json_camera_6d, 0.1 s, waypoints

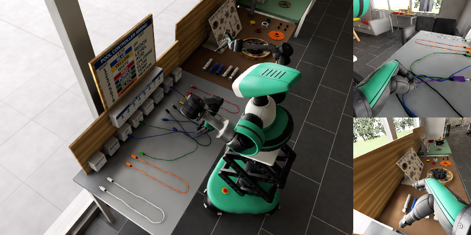R 291 -475 1739, -60 14 79, 52 -68 52, 96, tips 15 -12 123, 21 106 124, 4 106 125, -13 107 122, -28 104 102. L 129 86 1596, -60 57 57, -17 -78 60, 0, tips 16 -40 125, 16 -52 126, 7 -45 65, -10 -42 58, -22 -41 52. Base. Camera 1353, 0 -61 -79
{"right": {"position": [0.291, -0.475, 1.739], "rotation": [-0.607, -0.723, -0.330, 0.521, -0.675, 0.522], "gripper": 0.096, "thumb": [0.015, -0.012, 0.123], "index": [0.021, 0.106, 0.124], "middle": [0.004, 0.106, 0.125], "ring": [-0.013, 0.107, 0.122], "little": [-0.028, 0.104, 0.102]}, "left": {"position": [0.129, 0.086, 1.596], "rotation": [-0.784, -0.263, -0.562, -0.170, -0.781, 0.601], "gripper": 0.000, "thumb": [0.016, -0.040, 0.125], "index": [0.016, -0.052, 0.126], "middle": [0.007, -0.045, 0.065], "ring": [-0.010, -0.042, 0.058], "little": [-0.022, -0.041, 0.052]}, "base": [0.000, 0.000, 0.000]}

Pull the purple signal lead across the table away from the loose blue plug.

{"right": {"position": [0.291, -0.475, 1.739], "rotation": [-0.608, -0.723, -0.327, 0.523, -0.675, 0.520], "gripper": 0.096, "thumb": [0.015, -0.012, 0.123], "index": [0.021, 0.106, 0.124], "middle": [0.004, 0.106, 0.125], "ring": [-0.013, 0.107, 0.122], "little": [-0.028, 0.104, 0.102]}, "left": {"position": [0.160, 0.085, 1.594], "rotation": [-0.786, -0.260, -0.561, -0.172, -0.779, 0.602], "gripper": 0.000, "thumb": [0.016, -0.052, 0.121], "index": [0.018, -0.042, 0.123], "middle": [0.007, -0.045, 0.064], "ring": [-0.010, -0.043, 0.057], "little": [-0.022, -0.041, 0.052]}, "base": [0.000, 0.000, 0.000]}
